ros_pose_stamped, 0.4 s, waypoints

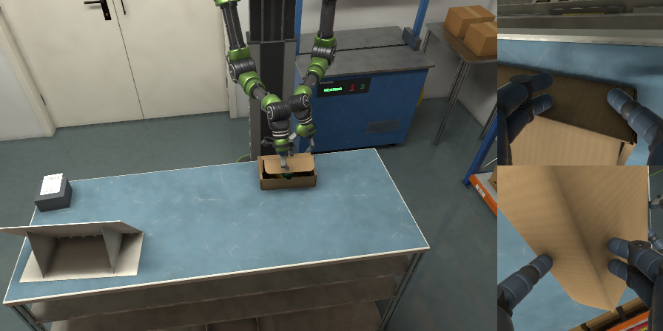R 587 -10 951, -17 26 -95, -94 25 23, 53, tips 0 -36 146, 12 34 147, -12 34 147. L 435 61 854, 28 -32 -91, 14 95 -29, 52, tips 0 35 145, 12 -34 146, -12 -34 146. Base. Camera 1755 -231 2055, -72 4 -69, 8 100 -3
right_pose: {position: {x: 0.5870, y: -0.0099, z: 0.9510}, orientation: {x: -0.594, y: 0.789, z: 0.155, w: 0.012}}
right_gripper: {position: 0.0526}
right_thumb: {thumb_x: 0.0000, thumb_y: -0.0355, thumb_z: 0.1457}
right_index: {index_x: 0.0115, index_y: 0.0339, index_z: 0.1465}
right_middle: {middle_x: -0.0115, middle_y: 0.0345, middle_z: 0.1468}
left_pose: {position: {x: 0.4352, y: 0.0608, z: 0.8537}, orientation: {x: 0.046, y: 0.975, z: -0.156, w: 0.153}}
left_gripper: {position: 0.0523}
left_thumb: {thumb_x: 0.0000, thumb_y: 0.0355, thumb_z: 0.1452}
left_index: {index_x: 0.0115, index_y: -0.0338, index_z: 0.1465}
left_middle: {middle_x: -0.0115, middle_y: -0.0340, middle_z: 0.1462}
base: {forward: 0.0000, left: 0.0000, turn_left: 0.000}

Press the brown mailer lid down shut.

right_pose: {position: {x: 0.5818, y: -0.0143, z: 0.9339}, orientation: {x: -0.595, y: 0.788, z: 0.156, w: 0.010}}
right_gripper: {position: 0.0524}
right_thumb: {thumb_x: 0.0000, thumb_y: -0.0354, thumb_z: 0.1447}
right_index: {index_x: 0.0115, index_y: 0.0336, index_z: 0.1465}
left_pose: {position: {x: 0.4374, y: 0.0592, z: 0.8535}, orientation: {x: 0.046, y: 0.975, z: -0.155, w: 0.152}}
left_gripper: {position: 0.0514}
left_thumb: {thumb_x: 0.0000, thumb_y: 0.0347, thumb_z: 0.1460}
left_index: {index_x: 0.0115, index_y: -0.0341, index_z: 0.1465}
left_middle: {middle_x: -0.0115, middle_y: -0.0345, middle_z: 0.1466}
base: {forward: -0.0006, left: -0.0001, turn_left: 0.000}
